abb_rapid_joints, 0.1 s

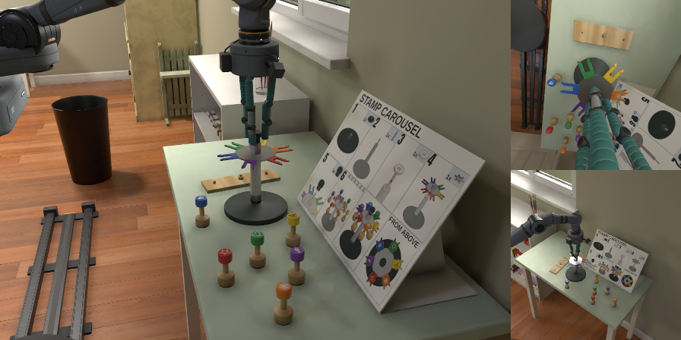R joints -23 47 59 48 -26 87 163, 658 -140 189, 0 -1 -100, 54 84 -1, 28. Torso joints 822. Camera 406 -1123 570, 23 88 -42, 97 -25 -1
MoveAbsJ [-23.0,46.8,58.5,48.5,-25.6,86.7,163.5], vmax, fine, tool0;
g_MoveTo 28.1;
Set_torso [821.6];

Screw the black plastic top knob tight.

MoveAbsJ [-22.8,46.5,58.4,48.8,-25.5,86.5,161.6], vmax, fine, tool0;
g_MoveTo 38.3;
